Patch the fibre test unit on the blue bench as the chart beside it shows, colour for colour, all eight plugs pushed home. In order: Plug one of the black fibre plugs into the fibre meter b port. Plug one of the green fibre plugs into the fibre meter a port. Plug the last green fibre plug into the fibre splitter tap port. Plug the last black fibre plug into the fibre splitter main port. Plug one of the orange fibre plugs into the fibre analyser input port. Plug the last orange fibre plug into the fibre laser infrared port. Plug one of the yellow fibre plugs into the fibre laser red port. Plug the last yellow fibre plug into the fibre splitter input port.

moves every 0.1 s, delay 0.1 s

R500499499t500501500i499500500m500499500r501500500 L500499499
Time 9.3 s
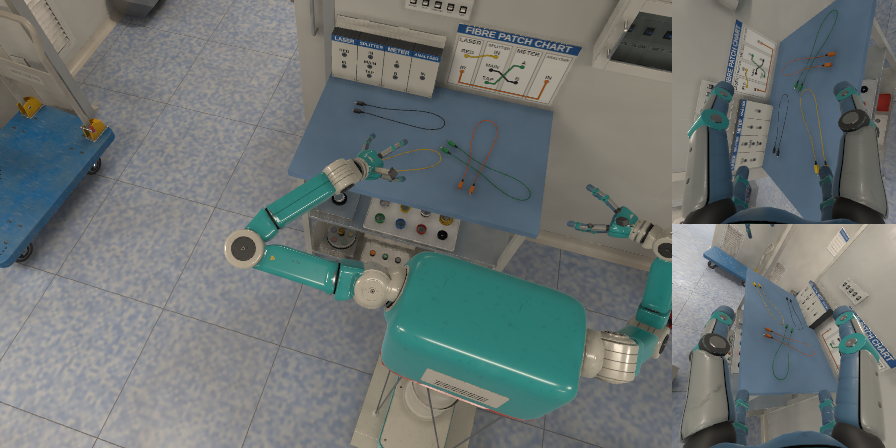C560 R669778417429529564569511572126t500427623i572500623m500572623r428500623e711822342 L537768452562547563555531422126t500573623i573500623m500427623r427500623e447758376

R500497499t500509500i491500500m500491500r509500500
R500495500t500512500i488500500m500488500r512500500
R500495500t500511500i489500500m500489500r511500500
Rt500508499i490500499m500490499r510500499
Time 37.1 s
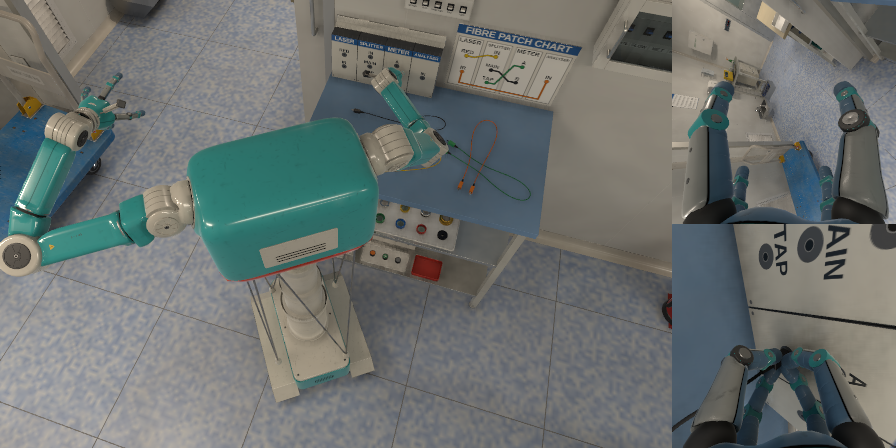C560 R555823584526563573582445518003t500488621i506500617m500504617r486500622e572792479 L356733472510547588591531473126t500573623i573500623m500427623r427500623e327742365

hold
R500499501
R501500505
R502501507
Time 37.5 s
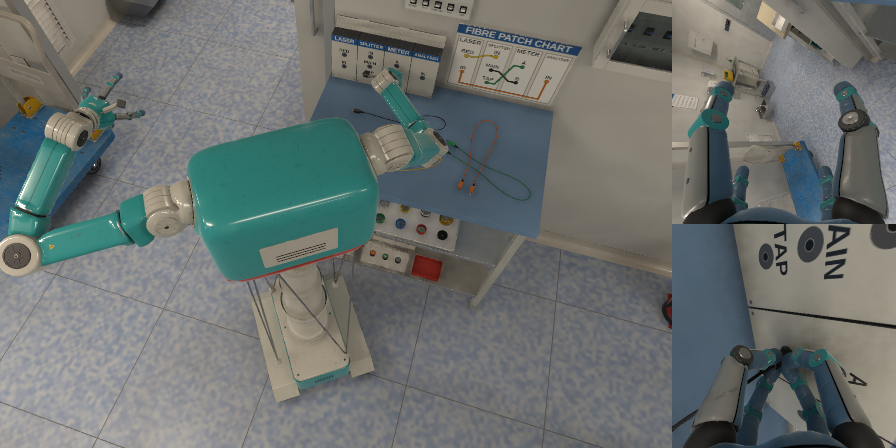C560 R555823584526563573582446518003t500488621i506500617m500504617r486500622e571791480 L356733471510547588591531473126t500573623i573500623m500427623r427500623e327742365

R502501508t500516491i483500488m500485489r525500483
R502500506t500505498i494500497m500494497r510500496
R501500504t500499500i501500500m500501500r499500500e502497502
R501499503t500498500i502500500m500502500r498500500
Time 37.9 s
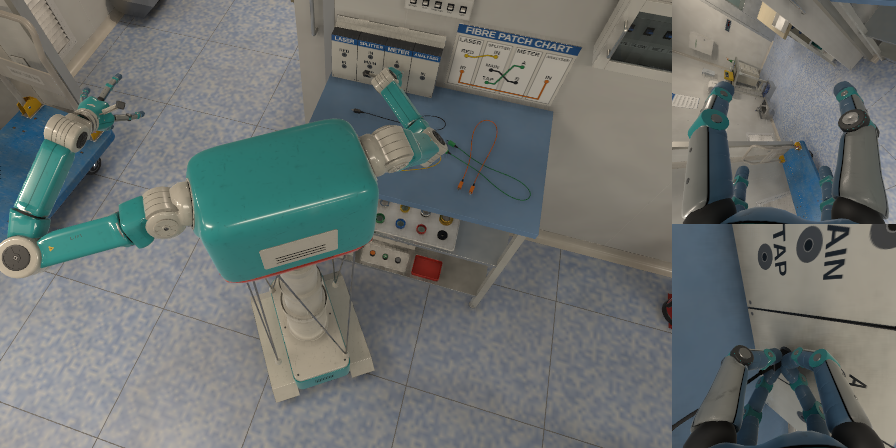C560 R555823585525564573582446519004t500487621i506500618m500504617r486500622e571791480 L356733471510546588591531473126t500573623i573500623m500427623r427500623e327742365

R501499501t500497500i502500500m500503500r497500500
Rt500497500i502500500m500503500
R500499499t500497500r498500500
hold
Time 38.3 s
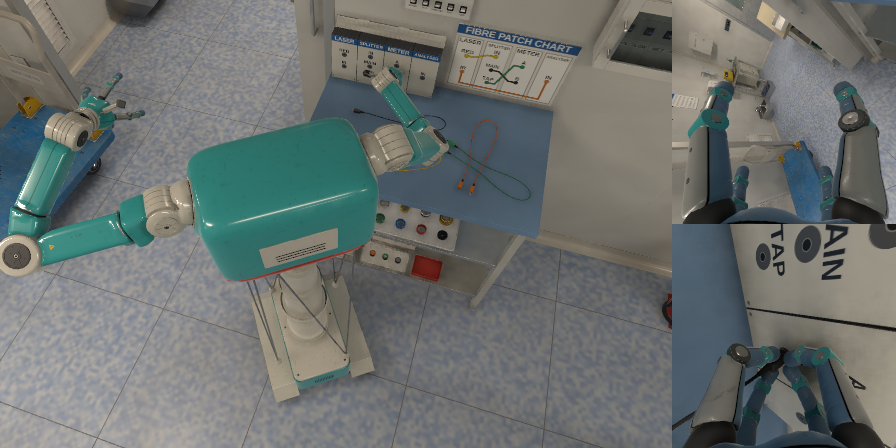C560 R555823585526563573582446518013t500483621i510500618m500509618r481500622e572791480 L356733472510547588591531473126t500573623i573500623m500427623r427500623e327742365

hold
Ri503500501m500504501r499500500
Rt500498501i507500502m500508503r498500500
R500497498t500494502i512500504m500513504r495500501
R498491491500499500500t500493502i512500504m500512504r495500501
R498483481500497500500t500494501i510500503m500510503r495500501
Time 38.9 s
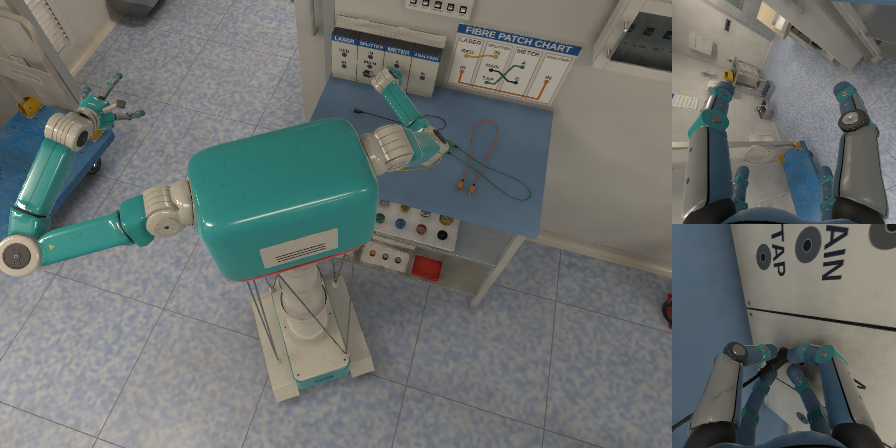C560 R555823585526563573582446518022t500480622i515500620m500515620r479500622e572791480 L356733472510547588591531473126t500573623i573500623m500427623r427500623e327742365

R504480469498493500500
R512483460497488501500m500504501
R525490459495485502500i502500500e549480463
R535497463493483502500r499500500e551469463
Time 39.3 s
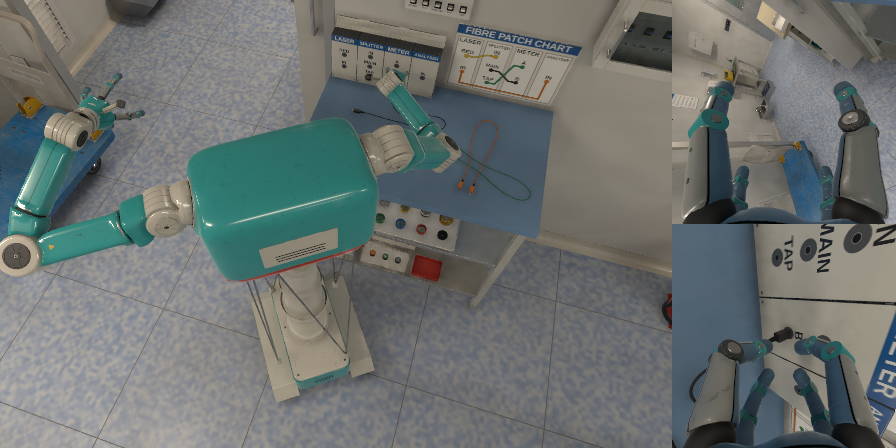C560 R557816571515566574579448531037t500474623i525500623m500525623r475500623e588786466 L356733472510547588591531473126t500573623i573500623m500427623r427500623e327742365

R539500469492482502500e547462465
R538502472492482502500e540458469
R538502473493483502500e533455473
R538502472494483501500
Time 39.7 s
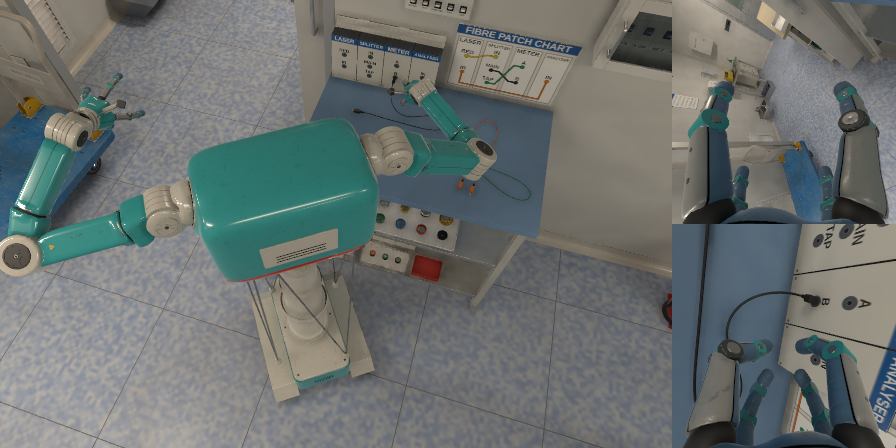C560 R573816556494574567570455556038t500474623i526500623m500526623r474500623e605769452 L356733472510547588591531473126t500573623i573500623m500427623r427500623e327742365

R537503471496482500500
R537503471498481499500e515468476
R538502471501481499500e509485472
R539502469503482499500e503505467
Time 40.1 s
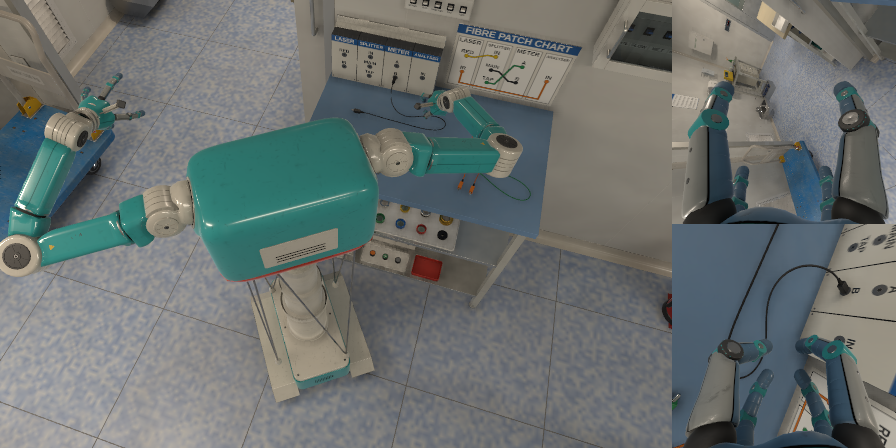C560 R589817543477577560552458574038t500474623i526500623m500526623r474500623e612755441 L356733472510547588591531473126t500573623i573500623m500427623r427500623e327742365

R540503467504482499500
R540504465504481499500
R540506465503482499500
R537509467502485499500
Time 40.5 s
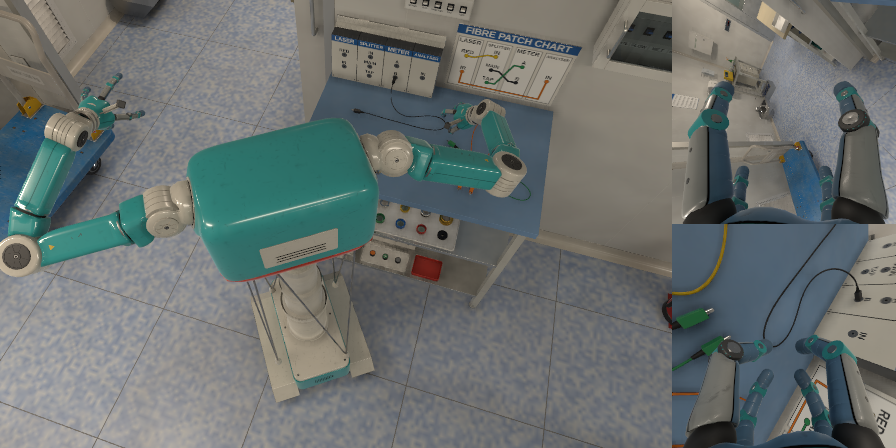C560 R603819530464575556533454582038t500474623i526500623m500526623r474500623e611761431 L356733471510547588591531473126t500573623i573500623m500427623r427500623e327742365

R529515474501488499500
R520519482500491499500
R509518492
R501513500
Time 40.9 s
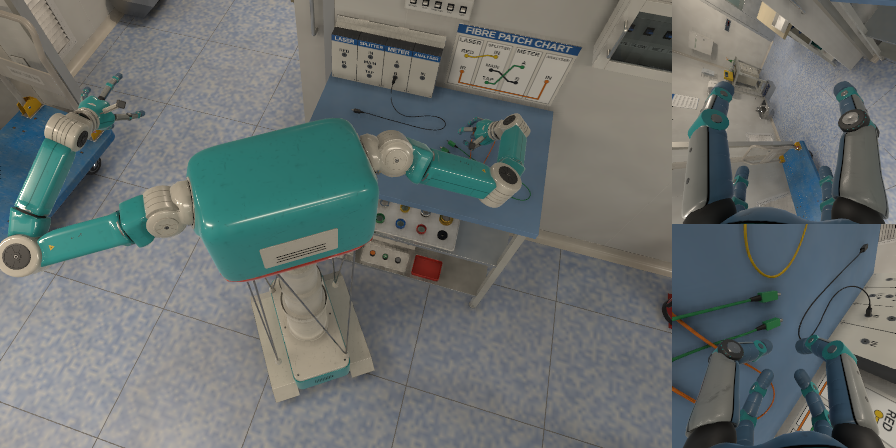C560 R616826517455574550517452586038t500474623i526500623m500526623r474500623e608768429 L356733471510547588591531473126t500573623i573500623m500427623r427500623e327742365

R498507502500500500500
hold
hold
hold
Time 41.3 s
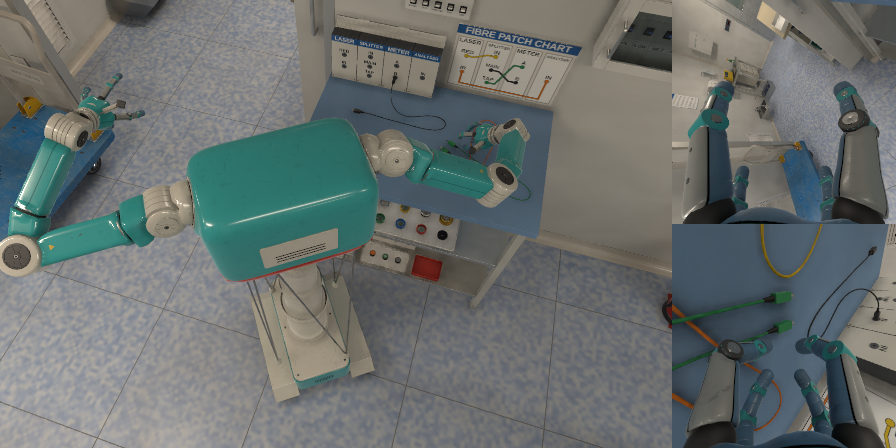C560 R615829518454574550517452586038t500474623i526500623m500526623r474500623e608769430 L356733472510547588591531473126t500573623i573500623m500427623r427500623e327742365

R493501502
R486503504
R482506505
R482507505
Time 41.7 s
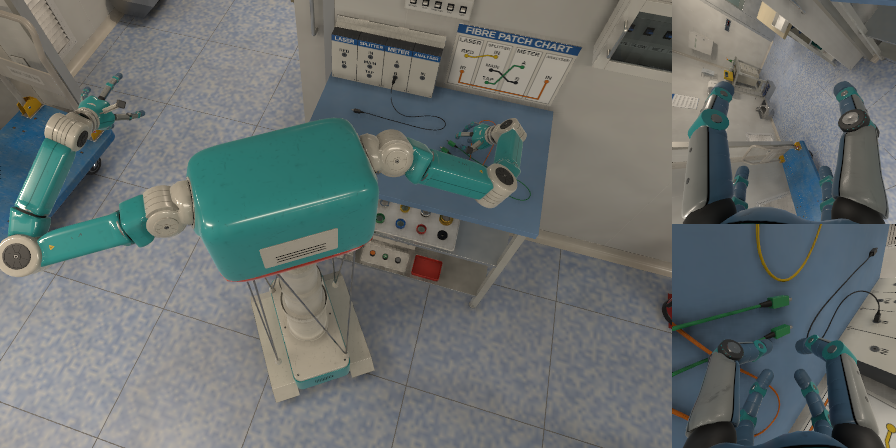C560 R612830519455574550517452586038t500474623i526500623m500526623r474500623e607770429 L356733472510547588591531473126t500573623i573500623m500427623r427500623e327742365

R485509505
R488510505e498505505
R491511504e498504505
R495509502t500503500i497500500m500497500r503500500
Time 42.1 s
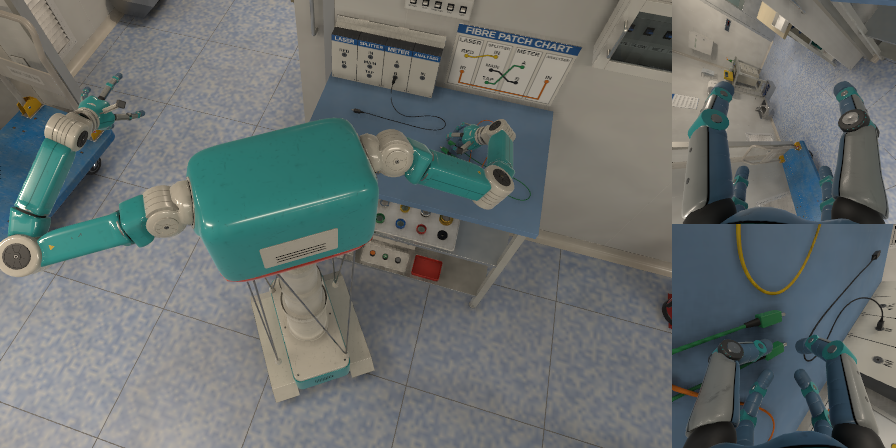C560 R606834521454574550517452586038t500474623i526500623m500526623r474500623e606772430 L356733471510547588591531473126t500573623i573500623m500427623r427500623e327742365

R498506501t500505498i493500497m500492497r508500497
Rt500512495i480500491m500480491r519500491
R500505500t500520490i469500482m500469481r530500482
R501504500t500521488i469500479m500469479r530500479
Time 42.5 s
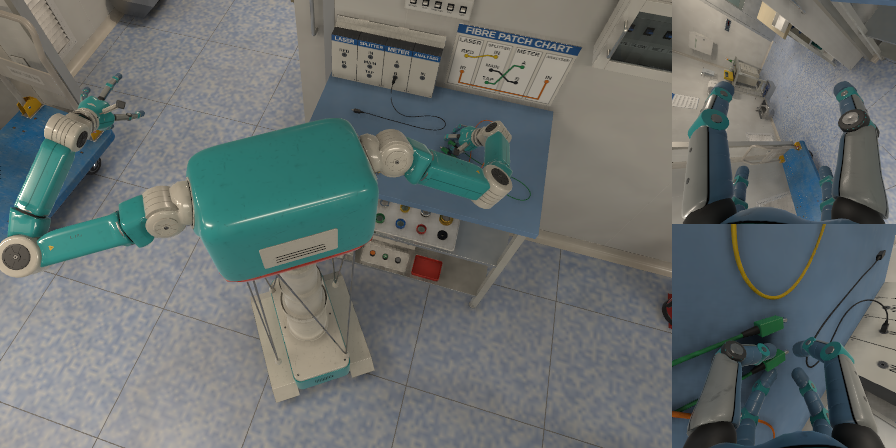C560 R605837522455574550516452586018t500483619i515500618m500514619r486500619e605774431 L356733471510547588591531473126t500573623i573500623m500427623r427500623e328742365

R500502499t500512494i487500493m500487493r518500490
R500503499t500513493i490500495m500490495r520500488
Rt500515492i487500493m500487493r523500485
R500504499t500517489i483500488m500484489r526500481
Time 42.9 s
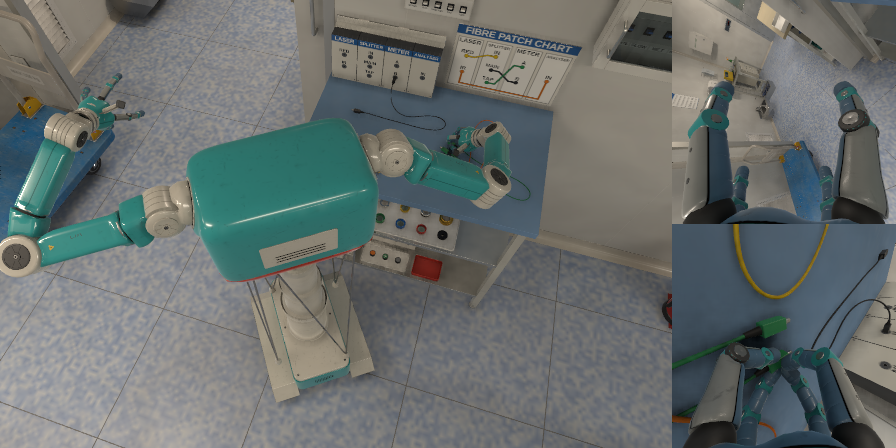C560 R605838522455574550516452586006t500485619i506500615m500505614r487500619e605774432 L356733471510547588591531473126t500573623i573500623m500427623r427500623e328742365

hold
hold
R499493499499499500500
R497481501499500500500
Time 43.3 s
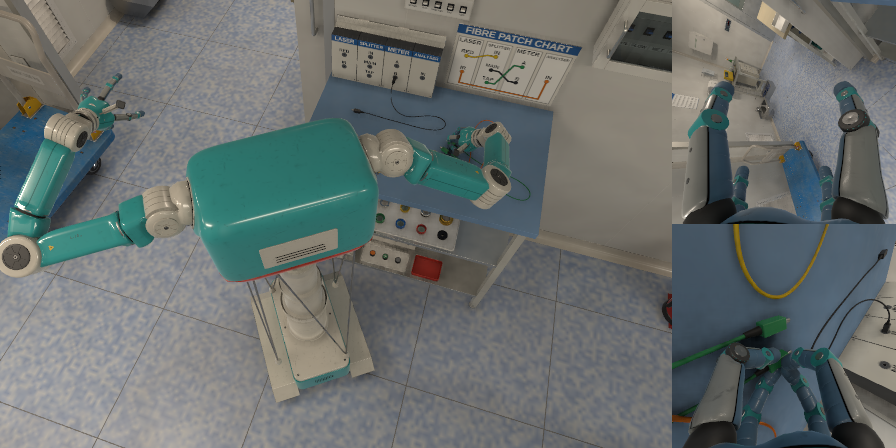C560 R605838522455574550516452586006t500486619i506500615m500505615r487500619e606773431 L356733471510547588591531473126t500573623i573500623m500427623r427500623e328742365

R491465506500504500500t500515491i486500490m500487491r524500483
R483458509500508500500t500510495i492500495m500493496r517500489
R474462513500513500500
R469472517500516500500
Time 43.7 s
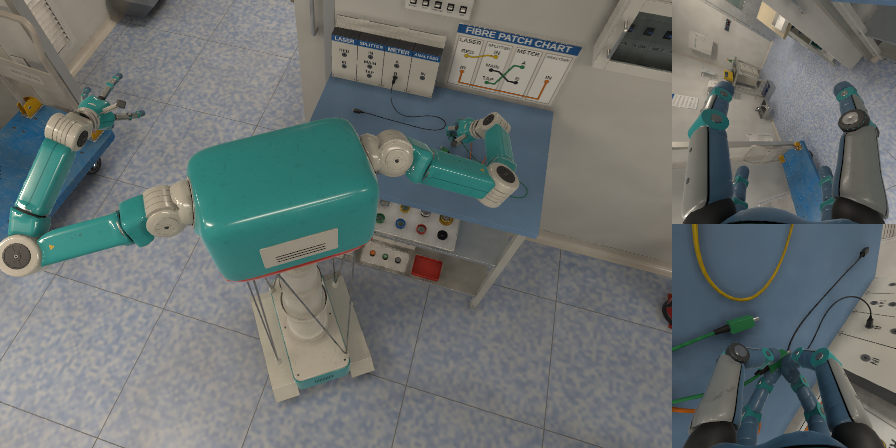C560 R600824525459574553523452585007t500485619i506500616m500505615r487500619e610764428 L356733471510547588591531473126t500573623i573500623m500427623r427500623e327742365

R466481518500517501500t500511494m500492495e509471511
R466487518500518501500e506480514
R467490517500518501500e499503514
R469489517500518501500e494519514
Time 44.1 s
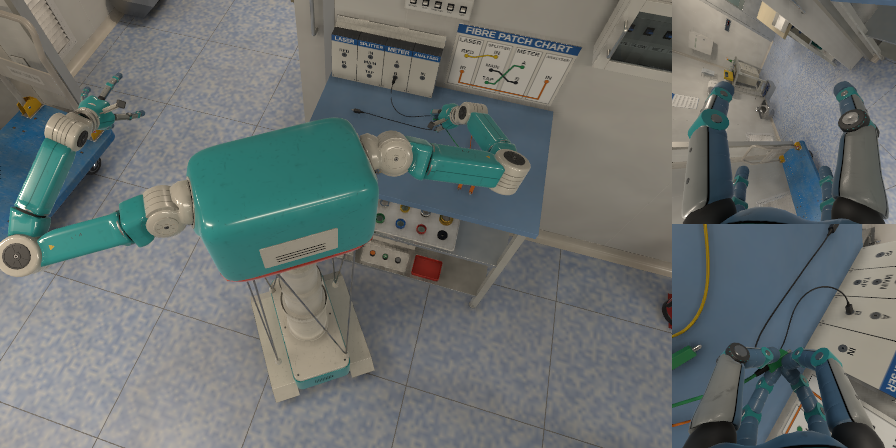C560 R586816534474574562544452576007t500485620i506500616m500505615r487500619e612757433 L356733472510547588591531473126t500573623i573500623m500427623r427500623e327742365

R471490517500518501500
R471490518500518500500
R471490518500519500500
R471490518501519500500
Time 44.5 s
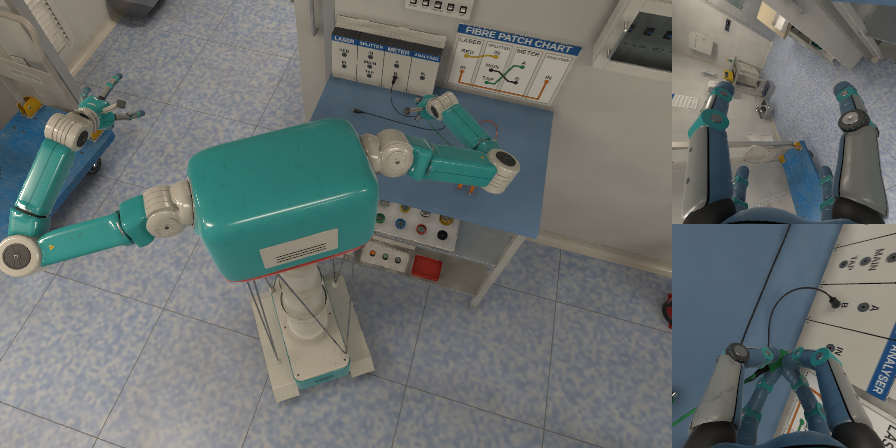C560 R575813541488574566560452564007t500485620i506500616m500505615r487500619e609766439 L356733471510547588591531473126t500573623i573500623m500427623r427500623e327742365

R470490518501518500500
R470490519500518501500t500506498i498500500m500499500r510499495
R469491523500518501500t500505498i499500500m500500501r508499496
R470492528500518500500
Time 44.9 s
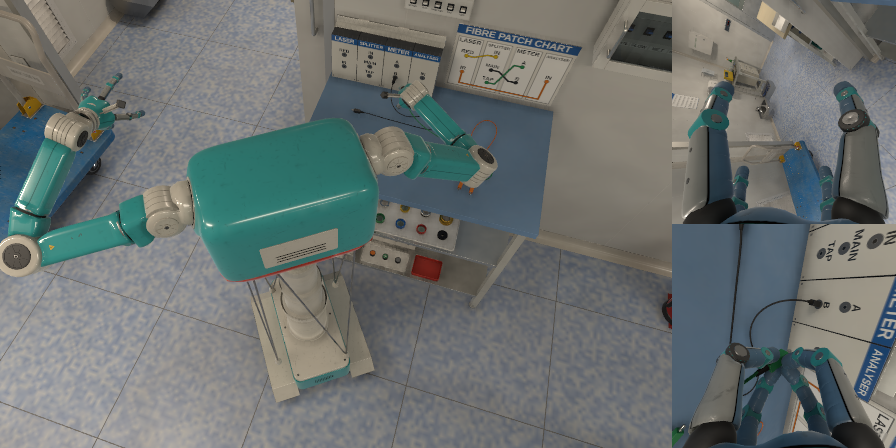C560 R561809551509574567577452543009t500484620i507500617m500506616r487500620e595782459 L356733471510547588591531473126t500573623i573500623m500427623r427500623e327742365

R475495535500516500500
R483498540500514500500t500509496i495500498m500495498r511499495
R492502537500509500500e473500533
R499503530t500512494i492500495m500492495r515499492
